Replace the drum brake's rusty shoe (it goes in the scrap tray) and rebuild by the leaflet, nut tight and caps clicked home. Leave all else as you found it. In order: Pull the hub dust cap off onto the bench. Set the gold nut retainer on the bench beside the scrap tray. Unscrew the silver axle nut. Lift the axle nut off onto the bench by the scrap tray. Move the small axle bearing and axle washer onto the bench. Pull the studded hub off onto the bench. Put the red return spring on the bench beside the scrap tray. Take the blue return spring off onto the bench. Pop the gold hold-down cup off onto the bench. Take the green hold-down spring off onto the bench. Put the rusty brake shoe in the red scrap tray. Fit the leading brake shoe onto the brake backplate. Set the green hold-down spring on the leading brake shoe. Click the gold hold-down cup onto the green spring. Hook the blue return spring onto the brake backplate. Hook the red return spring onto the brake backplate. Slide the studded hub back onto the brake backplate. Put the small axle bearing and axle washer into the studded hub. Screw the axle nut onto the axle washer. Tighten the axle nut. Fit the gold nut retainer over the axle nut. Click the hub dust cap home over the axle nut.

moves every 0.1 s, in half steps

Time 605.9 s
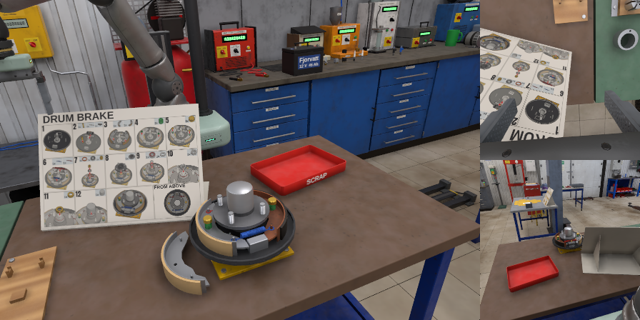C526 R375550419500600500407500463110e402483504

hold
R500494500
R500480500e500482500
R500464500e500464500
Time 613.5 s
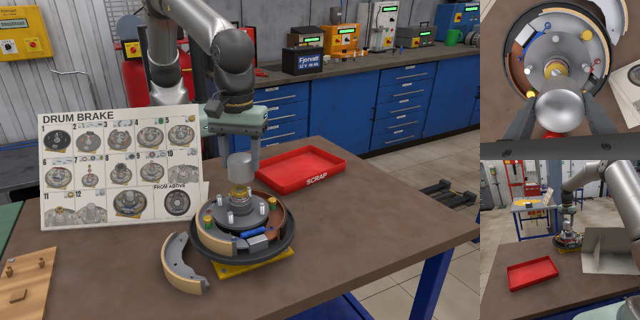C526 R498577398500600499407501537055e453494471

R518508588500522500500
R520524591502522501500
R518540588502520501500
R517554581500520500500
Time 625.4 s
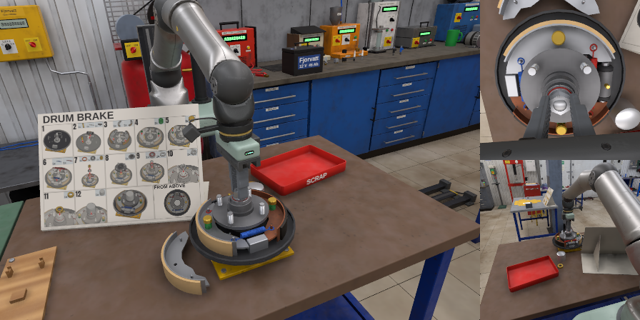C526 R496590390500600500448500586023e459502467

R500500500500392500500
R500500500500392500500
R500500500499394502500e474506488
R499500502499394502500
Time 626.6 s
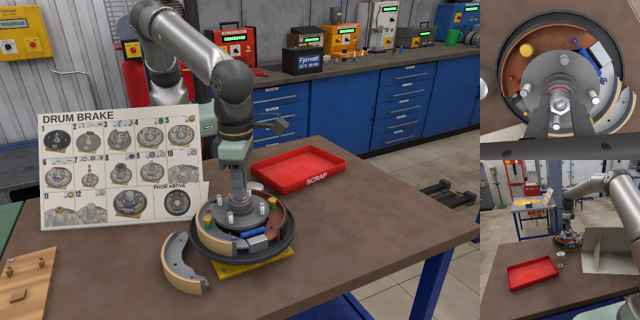C526 R497589390500600500490500401023e446506461

R498500499500394500500
R498500499500392500500
R498500499500392500500
R498500499500392500500
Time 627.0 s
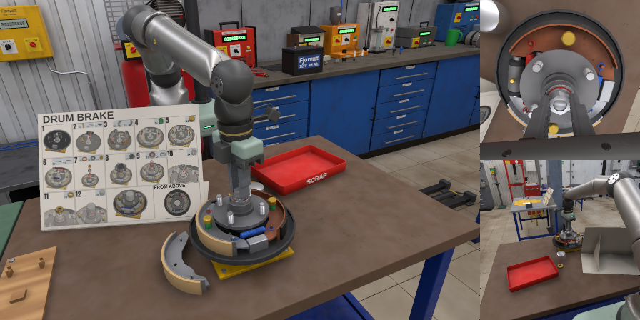C526 R497589390500600500566500425023e441509459

R498500499500394500500
R498500499499402502500
R498500499499416502500e489516489
R500500500500452500500
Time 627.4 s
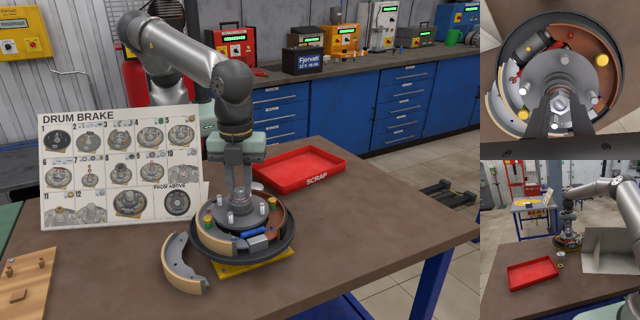C526 R496589390500600500599500489023e438512457

R498500499500484500500
hold
hold
R500500500500502500513
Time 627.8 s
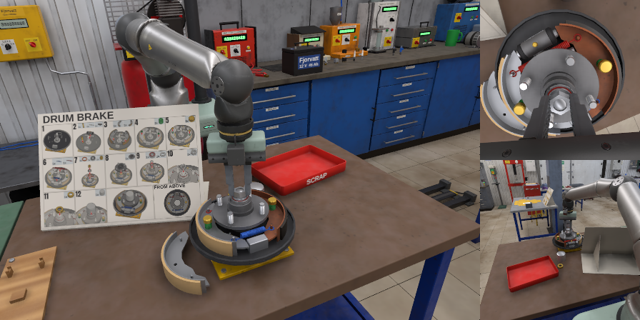C526 R496589390500600500600500497023e438513457

hold
hold
hold
R500500500500506500500
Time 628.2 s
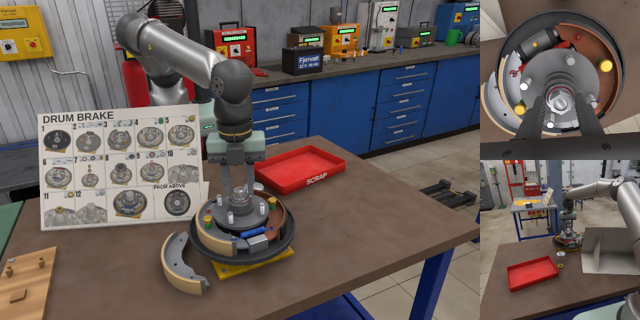C526 R496589390500600500600500496036e438513457

R500500500500536500500
R500500500500572500500
R502500501500594500500
R500500500500602500500
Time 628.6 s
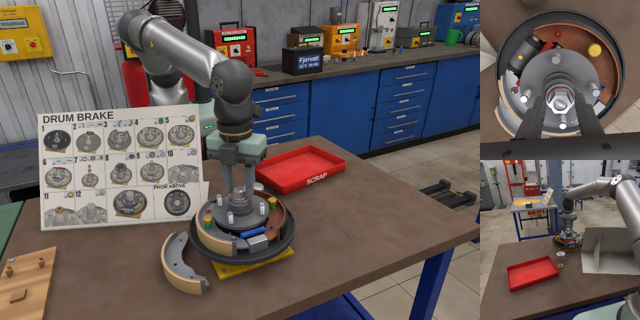C526 R496589390500600500587500451036e440511458

R500498500500606500500
R500500500500608500500e514490507
R500500500500608500500
R500500500500608500500
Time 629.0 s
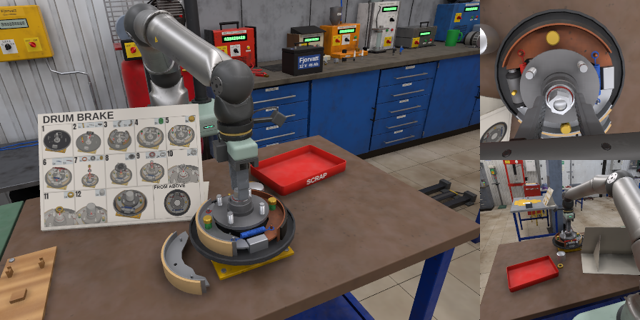C526 R496589390500600499523499403036e443508460

R500500500500608500500
R500500500500608500500
R500498500500606500500
R500500500500606500500e515494506
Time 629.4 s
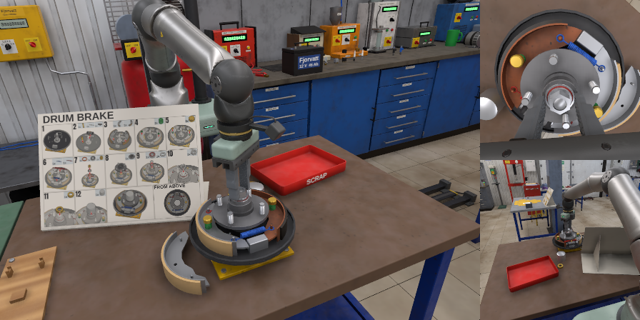C526 R496589390500600499443499418036e448505462

R500500500500608500500
R498500499500608500500
R502500501500608500500
R502500501500608500500
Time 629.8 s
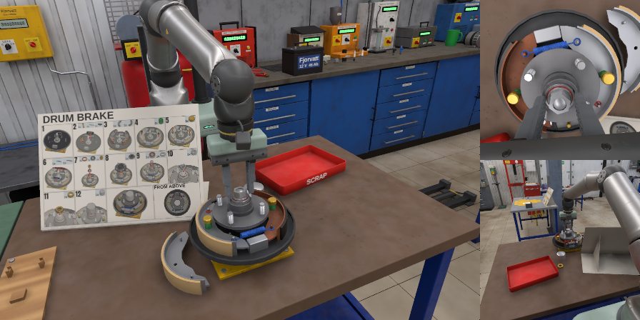C526 R496589390499600500401499486036e452503464

R500500500500608500500
R500500500498608499500
R500500500498606499500
R500500500500606500500
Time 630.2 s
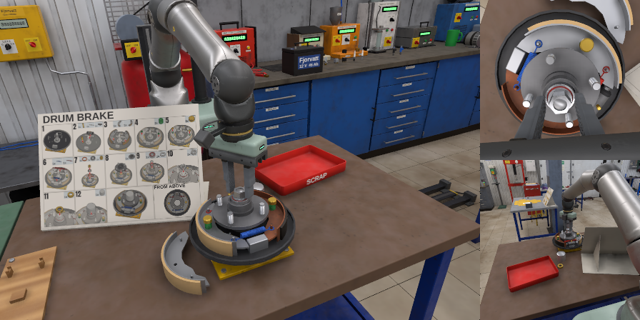C526 R496589390500600499423500564036e458502467

R500500500500608500500e515500506
R500500500500608500500
R498500499500608500500
R500500500500606500500
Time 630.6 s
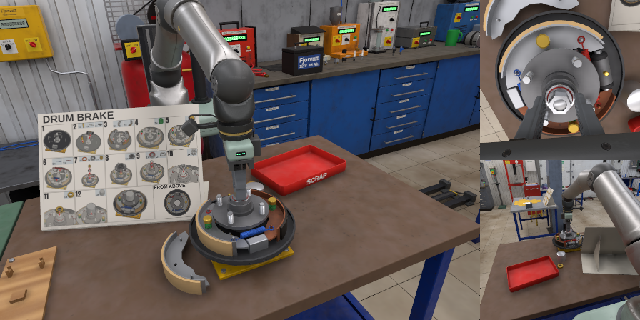C526 R496589390500600500496500600036e462502468

R500500500498598499500
R500500500498584499500
R500500500500550500500
hold
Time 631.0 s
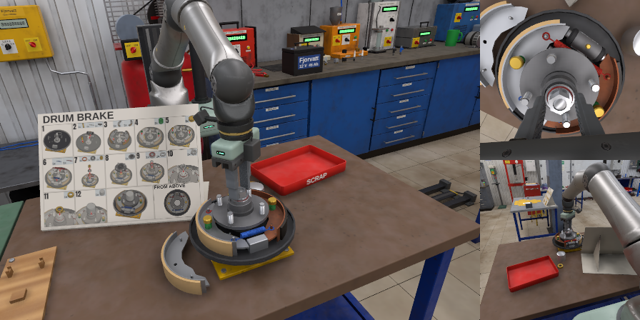C526 R496589390500600500553500585036e466502470

hold
hold
R500500500500500500464
hold
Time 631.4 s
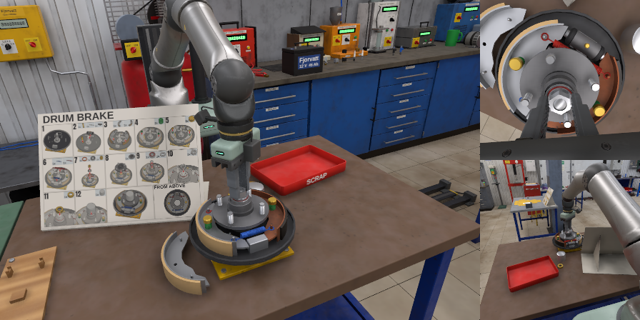C526 R496589390500600500553500585023e466502470

hold
hold
R500500500500480500500
R500500500500444500500
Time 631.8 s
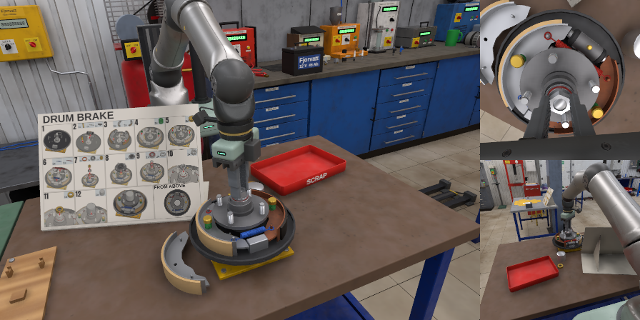C526 R496589390500600500542500591023e465502470

R500500500500416500500
R500500500500402500500
R500500500500394500500
R500500500500392500500
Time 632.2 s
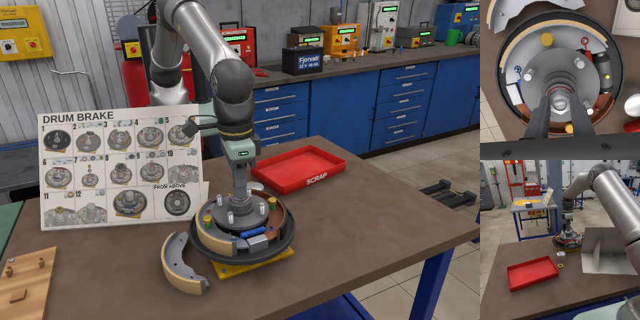C526 R496589390500600500468500595023e461502468

R500500500500392500500e473502488
R500500500500392500500
R500500500500394500500
R500500500500394500500
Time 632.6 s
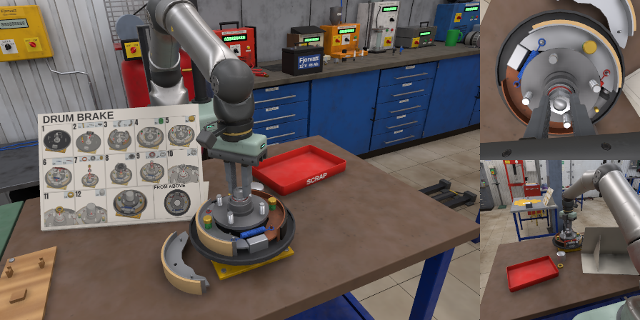C526 R496589390500600499409500540023e456502466

R500500500500392500500
R500500500500392500500
R500500500500392500500
R500500500500392500500
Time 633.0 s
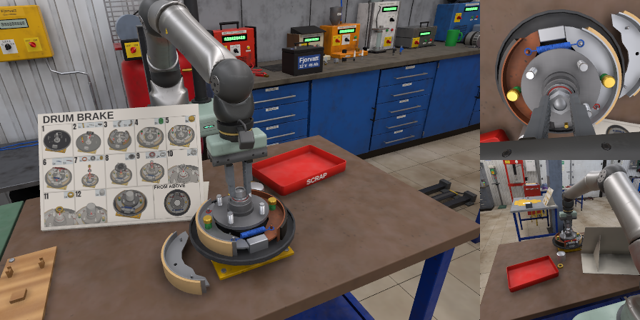C526 R496589390500600500409500459023e452503464

R500500500500392500500e475512486
R500500500499392502500
R500500500499392502500
R500500500499392502500
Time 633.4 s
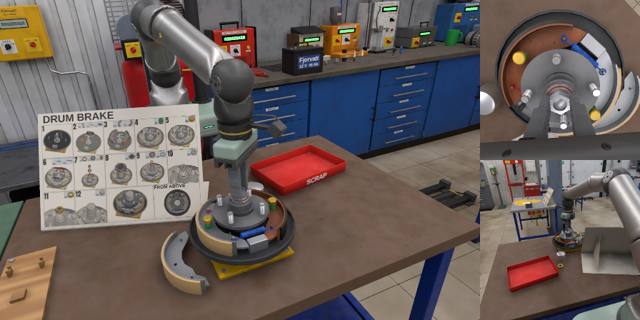C526 R496589390500600500469500405023e447506461

R500500500500392500500
R500500500500392500500
R500500500500394500500
R500500500500392500500e479516488
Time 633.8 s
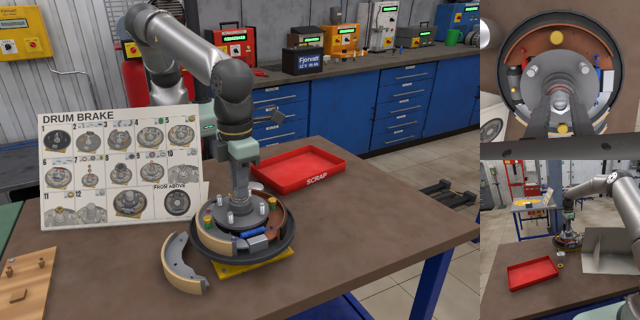C526 R496589390500600500549500413023e443508460

R500500500499392502500
R500500500500392500500
R500500500500398500500
R500500500500406500500
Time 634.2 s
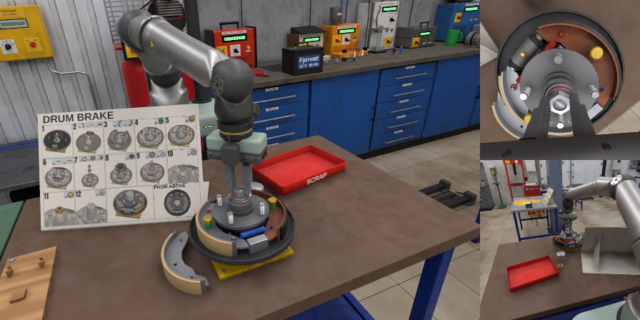C526 R496589390500600500597500474023e439511457

R500500500500432500500
R500500500500470500500
hold
hold
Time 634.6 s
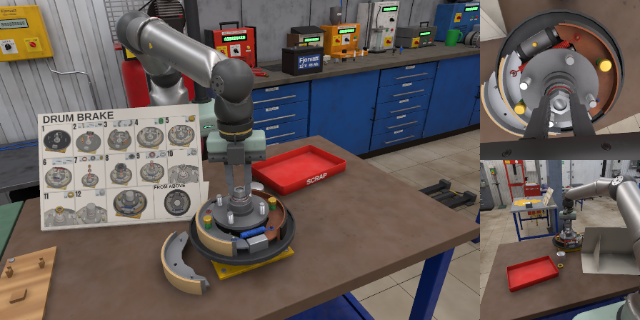C526 R496589390500600500600500496023e438512457

R500500500500500500513
hold
hold
hold
R500500500500506500500
